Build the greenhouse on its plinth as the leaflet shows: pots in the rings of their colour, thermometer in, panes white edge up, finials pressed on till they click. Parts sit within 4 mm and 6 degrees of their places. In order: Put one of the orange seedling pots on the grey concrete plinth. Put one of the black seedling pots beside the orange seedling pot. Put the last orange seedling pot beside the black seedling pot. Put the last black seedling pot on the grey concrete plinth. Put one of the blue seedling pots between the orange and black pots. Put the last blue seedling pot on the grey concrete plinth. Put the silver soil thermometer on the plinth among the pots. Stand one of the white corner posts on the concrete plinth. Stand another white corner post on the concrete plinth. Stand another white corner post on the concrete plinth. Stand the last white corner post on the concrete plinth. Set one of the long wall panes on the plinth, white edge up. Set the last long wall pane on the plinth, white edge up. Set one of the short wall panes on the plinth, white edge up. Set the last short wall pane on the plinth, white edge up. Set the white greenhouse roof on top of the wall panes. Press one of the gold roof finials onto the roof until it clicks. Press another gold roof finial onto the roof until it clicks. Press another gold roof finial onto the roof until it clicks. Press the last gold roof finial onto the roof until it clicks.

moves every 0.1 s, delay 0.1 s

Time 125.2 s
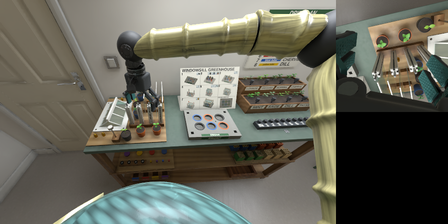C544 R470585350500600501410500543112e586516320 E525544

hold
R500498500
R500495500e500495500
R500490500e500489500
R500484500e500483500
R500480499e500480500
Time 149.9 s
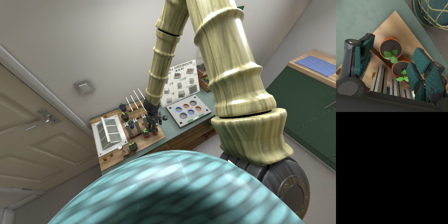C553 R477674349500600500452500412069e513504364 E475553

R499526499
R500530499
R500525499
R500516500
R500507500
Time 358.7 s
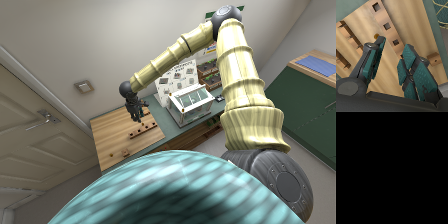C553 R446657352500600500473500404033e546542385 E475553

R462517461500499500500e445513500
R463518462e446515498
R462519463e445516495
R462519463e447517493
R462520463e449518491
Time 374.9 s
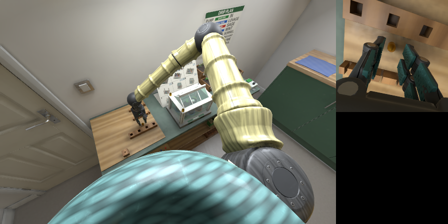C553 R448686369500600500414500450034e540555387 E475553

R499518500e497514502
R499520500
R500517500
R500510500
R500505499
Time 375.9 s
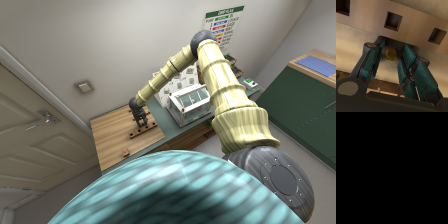C553 R448696369499600500414500449020e538561388 E475553

hold
R500499500
R500491500
R500479500e508488499
R502464501e515478498
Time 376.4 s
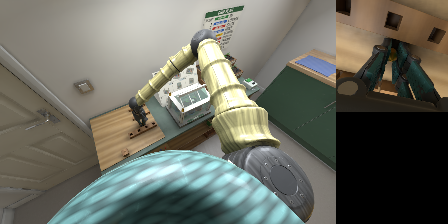C553 R448694369500600500414500449013e539558388 E475553

R505453503e518470496
R509447505500501500500e526467495
R514447509500502499500e530468493
R519449513499503499500e536471492
R524452516499503500500e540473490
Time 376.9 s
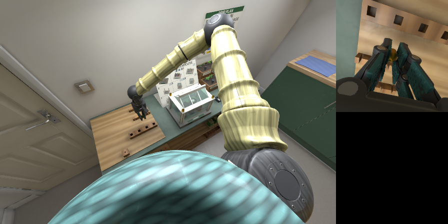C553 R453668372499600501413500451013e554542385 E475553

R530457519500505500500e545477489
R534461521500506499500e546480487
R538466524499507499500e547486486
R541471526499508499500e548490485
R544476528500509499500e549494484
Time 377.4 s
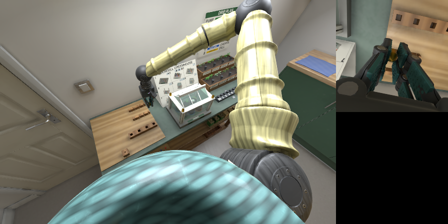C553 R471647383499600500408499461013e580533377 E475553

R545480529500510499500e547496483
R546483529500511499500e545500483
R547486530500512499500e544503482
R547489530501513499500e541506482
R547492530501513499500e538507482
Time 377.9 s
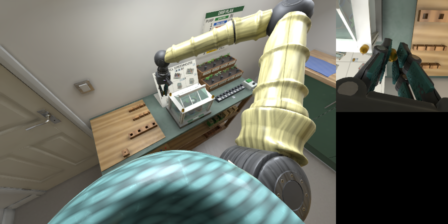C553 R495638399499600500402499480013e604534368 E475553

R548493530500513499500e534508483
R548495530500513499500e533509483
R548496530500512499500e531510483
R548496531501512499500e527510484
R548497531501512499500e525509484
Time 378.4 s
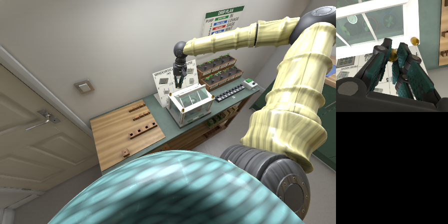C553 R521635415499600500400499503013e622539358 E475553

R548499530500511499500e522511486
R548501530500510499500e519512488
R547503530501510499500e516512490
R547507530501509499500e514511491
R545512528501507499500e510511494
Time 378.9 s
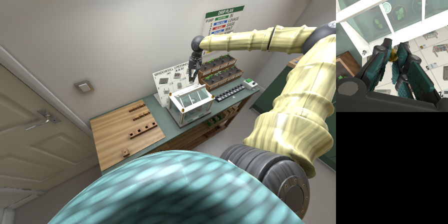C553 R546635431499600500402499522013e632545352 E475553

R537517522501505499500
R526521516501504499500
R513519509
R504515503
R500507500
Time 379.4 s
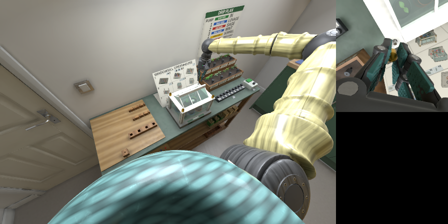C553 R561645440500600500404500529013e632549352 E475553

R499501499500500500500
R498499499
hold
R499500499
R497502496
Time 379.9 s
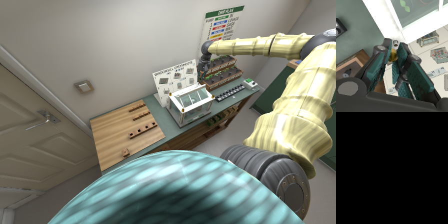C553 R561646440500600500404500529013e632549352 E475553

R494503492
R493505492
R495506495
R497507498
R499506499
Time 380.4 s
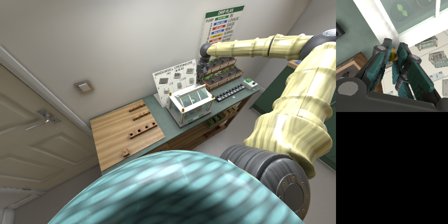C553 R559649438500600500404500529013e632549353 E475553

hold
R499501499
hold
hold
hold
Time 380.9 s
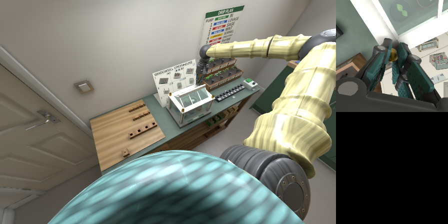C553 R558650438500600500404500529013e632549353 E475553

hold
hold
R499498498
hold
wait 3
R499504500e501504500
